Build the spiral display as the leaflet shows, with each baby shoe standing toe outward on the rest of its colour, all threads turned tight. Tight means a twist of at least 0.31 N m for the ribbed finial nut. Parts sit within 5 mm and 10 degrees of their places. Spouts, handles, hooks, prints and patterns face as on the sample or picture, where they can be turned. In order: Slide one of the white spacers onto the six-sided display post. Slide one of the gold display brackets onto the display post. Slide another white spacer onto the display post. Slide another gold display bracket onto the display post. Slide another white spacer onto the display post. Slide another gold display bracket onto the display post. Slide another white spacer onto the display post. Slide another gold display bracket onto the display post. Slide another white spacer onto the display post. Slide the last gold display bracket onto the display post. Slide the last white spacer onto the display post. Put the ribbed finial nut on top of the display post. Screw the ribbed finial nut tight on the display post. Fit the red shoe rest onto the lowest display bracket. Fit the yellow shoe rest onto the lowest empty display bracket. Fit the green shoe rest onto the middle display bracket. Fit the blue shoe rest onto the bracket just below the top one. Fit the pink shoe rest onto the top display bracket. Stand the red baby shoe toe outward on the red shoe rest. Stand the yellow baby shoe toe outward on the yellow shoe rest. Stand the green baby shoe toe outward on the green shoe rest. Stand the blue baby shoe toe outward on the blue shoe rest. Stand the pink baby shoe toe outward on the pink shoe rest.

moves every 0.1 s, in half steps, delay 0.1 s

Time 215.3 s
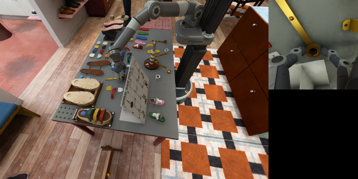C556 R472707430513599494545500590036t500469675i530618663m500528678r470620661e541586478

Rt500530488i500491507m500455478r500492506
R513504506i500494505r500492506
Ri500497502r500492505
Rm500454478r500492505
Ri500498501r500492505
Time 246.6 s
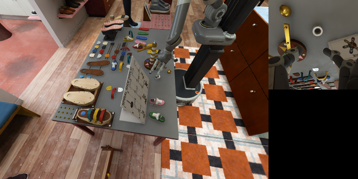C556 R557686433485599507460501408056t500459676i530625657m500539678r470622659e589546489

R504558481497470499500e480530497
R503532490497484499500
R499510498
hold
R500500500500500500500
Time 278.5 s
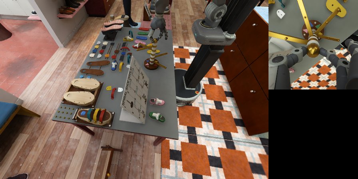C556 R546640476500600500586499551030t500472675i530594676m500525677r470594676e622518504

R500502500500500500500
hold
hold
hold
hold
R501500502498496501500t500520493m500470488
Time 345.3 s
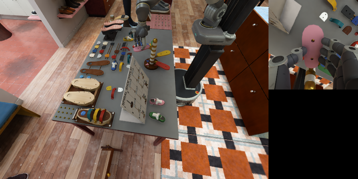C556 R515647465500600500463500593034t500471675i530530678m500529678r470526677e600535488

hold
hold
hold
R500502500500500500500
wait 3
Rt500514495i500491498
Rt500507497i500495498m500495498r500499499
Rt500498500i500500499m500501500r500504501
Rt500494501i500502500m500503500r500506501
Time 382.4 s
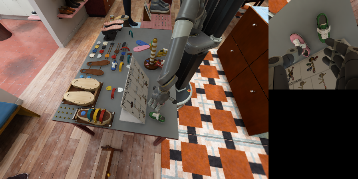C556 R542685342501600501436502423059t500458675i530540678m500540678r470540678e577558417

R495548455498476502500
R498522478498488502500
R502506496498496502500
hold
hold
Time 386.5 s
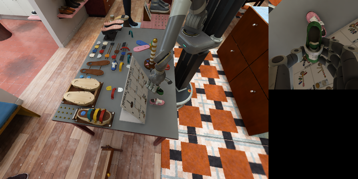C556 R538672383500600500425500434037t500469676i530527678m500530678r470528678e583533446

R498502504 B478501474
R504504496
R504512482
hold
hold
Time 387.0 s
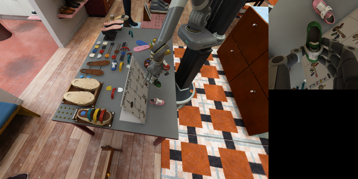C556 R538671391500600499422500438037t500469676i530527678m500530678r470528678e585536447

hold
hold
hold
hold
R498502504
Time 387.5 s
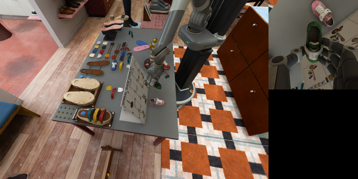C556 R538672389500600500422500438037t500469676i530527678m500530678r470528678e583536447

hold
R496492512500502500500 B500500500
R488474530500504500500
R479456554498508500500
R475438574498514500500
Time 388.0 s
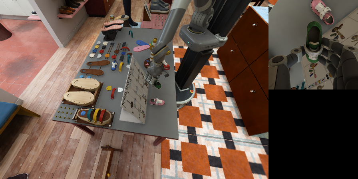C556 R535667396500600500420499441037t500469676i530527678m500530678r470528678e584532454

R479428582500516498500
R481428586502516498500
R485432586502518500500
R491434588502518500500
R497436590502518500500
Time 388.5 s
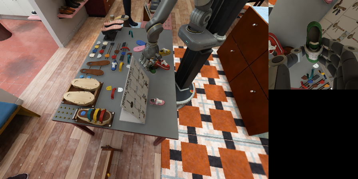C556 R527647422501600499411500455037t500469676i530527678m500530678r470528678e595519471

R503440590504520500500
R509444590504520500500
R513448592502520502500
R521450592502520502500
R523456596504520500500
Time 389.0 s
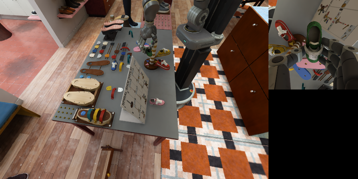C556 R527634448500600498404499471037t500469676i530527678m500530678r470528678e613511484

R522466604504522498500
R524472608502522498500
R530480608502522498500
R538490607502524498500
R546502603502522500500
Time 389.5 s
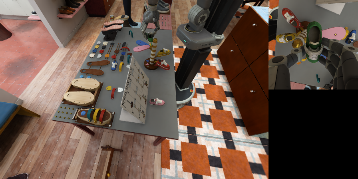C556 R534626481500600499400500494037t500469676i530527678m500530678r470528678e630508492

R552516599502522500500
R553532591502520500500
R551554581502518500500
R545576567502514498500
R535596550502510498500
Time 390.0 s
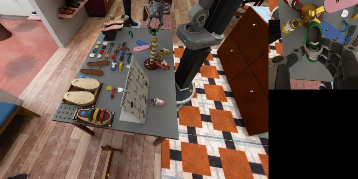C556 R547638506500600498401500511037t500469676i530527678m500530678r470528678e635508495

R524598532502508500500
R514582514
R508554502
R506524496
hold
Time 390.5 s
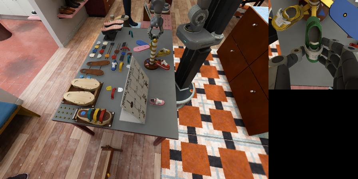C556 R550656511501600499401501515037t500469676i530527678m500530678r470528678e620509495

hold
hold
hold
hold
R506498494
hold
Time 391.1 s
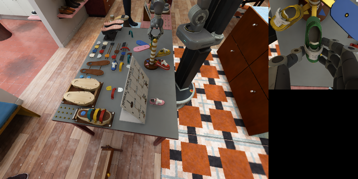C556 R550656511500600499401500515037t500469676i530527678m500530678r470528678e620509495

hold
R504498496
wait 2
R504512494502502500500m500491497
R506532492504504500500
R506542492504502500500
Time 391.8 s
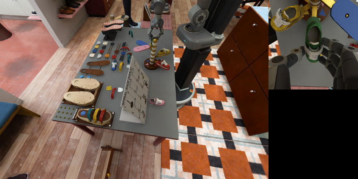C556 R551660510500600500401500516037t500469676i530527678m500529678r470528678e617510495

R504538494
R504528496
R504518496t500510497i500497499m500493498r500496499
R504510496t500504499i500498500m500497499r500498500
Rt500499500i500501500m500501500r500501500
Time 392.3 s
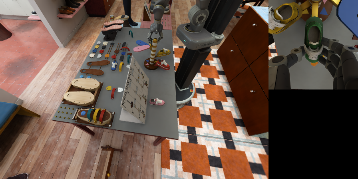C556 R551667510500600501401500516037t500469676i530527678m500530678r470528678e609511494

Rt500498500i500502500m500502500r500502500
Rt500497500i500503500m500503500r500503500
Rt500496500i500504500m500503500r500504500
Rt500492500i500508500m500507500r500508500
Rt500494500m500505500
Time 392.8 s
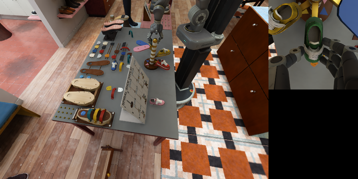C556 R551667510500600501401500516047t500464676i530532678m500535678r470533678e609511494

Rm500503500
hold
hold
hold
R504472496t500497500i500503500m500503500r500503500
R502442496
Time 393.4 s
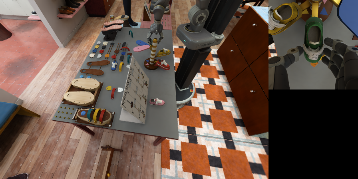C556 R551665510500600501401500516054t500460676i530537678m500538678r470538678e612511494

R486422492i500503500
R464416484
R432432475
R408456469500502496500
R395482463
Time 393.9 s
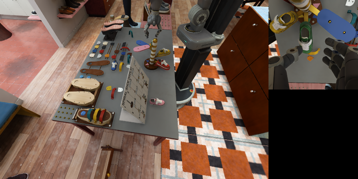C556 R534645505501600501401501517059t500458676i530540678m500540678r470540678e618509494

R391500463500500498500
R393512463500498498500
R397520459
R403524455
R403528455500500500500
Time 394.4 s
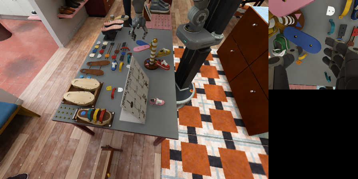C556 R507649496504600501401504516059t500458676i530540678m500540678r470540678e592518488

R401536457
R403542459
R407544459500500502500
R409548459
R409554461500500500500
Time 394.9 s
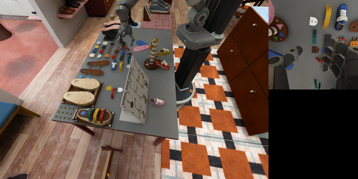C556 R476662484506600501401506516059t500458676i530540678m500540678r470540678e568535482

R413560463
R419566463
R432570465500500500500
R456570475500500498500
R478562484
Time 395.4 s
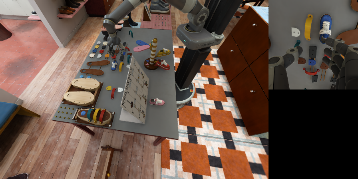C556 R457678476508600501402508516059t500458676i530540678m500540678r470540678e549562478

R504538494500502500500
R520520502
R530518504
R536524506
R544528509502500490500 B501500501
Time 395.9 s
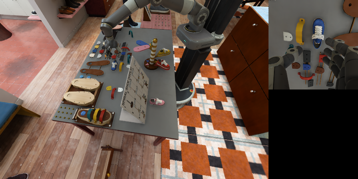C556 R452680474505600500401505516059t500458676i530540678m500540678r470540678e547565478

R548532509 B508500501
R548534507 B519500500
R544534509 B524500499
B518500497
R520518550
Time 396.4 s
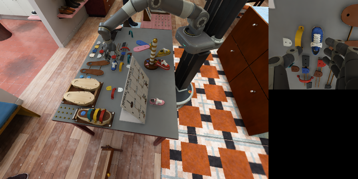C556 R449683467508600502401507515059t500458676i530540678m500540678r470540678e539566478

R516506536
hold
R522510484502500498500
hold
hold
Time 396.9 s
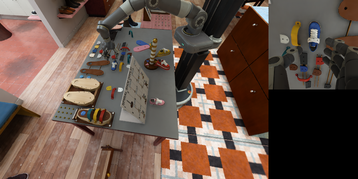C556 R447681473507600501402507516059t500458676i530540678m500540678r470540678e538566479

R520510514
hold
R522514500500500496500
R524514508
R526526502
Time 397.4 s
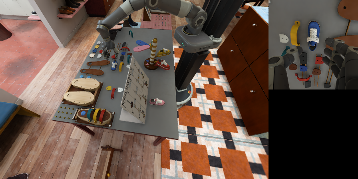C556 R447681473507600500402507516059t500458676i530540678m500540678r470540678e538566479

R526546488500500498500
R526560484
R522560486498500498500
R520544490
R518522496
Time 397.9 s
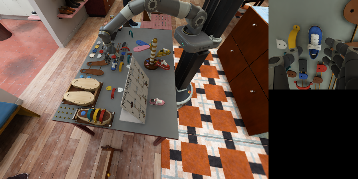C556 R448693468507600499401507516059t500458676i530540678m500540678r470540678e536572477

hold
hold
hold
hold
R522512508
R522512510
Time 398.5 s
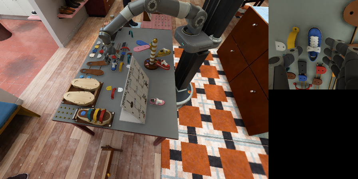C556 R448692468506600499401506516059t500458676i530540678m500540678r470540678e536572477

R520514510
hold
R522512508
hold
hold
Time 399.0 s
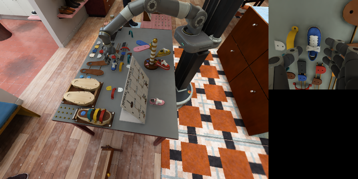C556 R447692469506600499401506516059t500458676i530540678m500540678r470540678e536572478

R524528504502502496500
R524554504502504496500
R524566504502504496500
R524560506t500501500i500499500m500499500r500499500
R524548506t500509500i500491500m500491500r500491500
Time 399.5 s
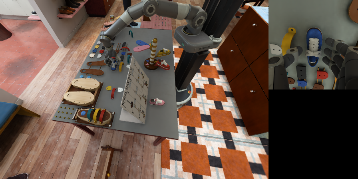C556 R448703468507600500402507518059t500458676i530540678m500540678r470540678e534579477

R522536506t500512500i500488500m500488500r500488500
R522524504t500512500i500488500m500488500r500488500
R524518506t500502500i500499500m500499500r500499500
Rt500503499i500500499m500500499r500501500
Rt500508497i500498499m500498499r500500499
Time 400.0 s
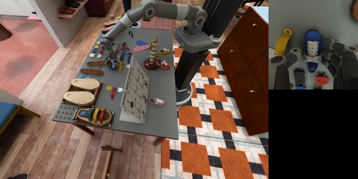C556 R447706468506600499402506518042t500466676i530531678m500532678r470531678e533581477

Rt500511497i500496499m500496499r500497499
R528496506500502496500t500510497
R528470508500504496500t500511497i500493499m500493499r500495499
R534440512500516498500m500492499r500494499
R548420519500532500500t500509498
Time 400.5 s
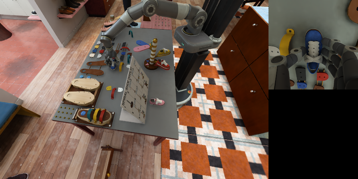C556 R448697469505600499403505523038t500470675i530529678m500531678r470529677e536572477

R564420525500542498500t500509498m500491498r500494499
R572424527500546496500t500510498
R570426525500550498500
R566426527500552500500
R566428527500552498500
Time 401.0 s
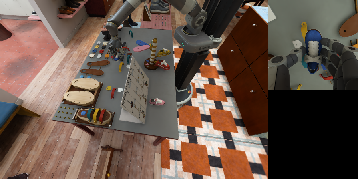C556 R466675475503600496423504564037t500470675i530528678m500530678r470528678e551545477

R566432527500552498500
R568436529500554498500
R570440529500556498500
R570446529500556498500
R572450529500556498500
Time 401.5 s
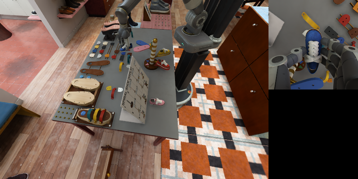C556 R486656483500600495471505595037t500470675i530528678m500530678r470528678e570527477

R574456529500558498500
R574460531500560498500
R574466531500560500500
R576472531500560500500
R576478533500560498500
